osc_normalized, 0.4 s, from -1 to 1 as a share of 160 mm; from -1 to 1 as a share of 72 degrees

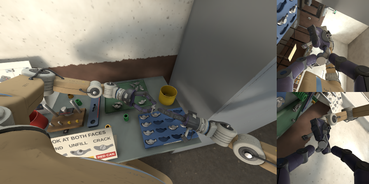R 355 41 972, 1 100 3, -62 -2 78, 28, tips 0 -22 146, 0 22 147. L 360 87 973, -1 -100 1, 43 0 90, 18, tips 0 17 146, 0 -17 146. Base. Head 25 47. Camera 96 34 1347, 62 28 -73, 42 -91 0

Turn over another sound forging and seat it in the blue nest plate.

[-0.006, 0.139, 0.008, 0.003, 0.001, -0.003, 0.60, 0.000, 0.019, 0.000, 0.000, -0.018, 0.000, 0.000, 0.003, 0.000, 0.000, 0.000, 0.000, 0.95, 0.000, 0.000, 0.000, 0.000, 0.000, 0.000, 0.000, 0.000, 0.000, 0.000, 0.000]
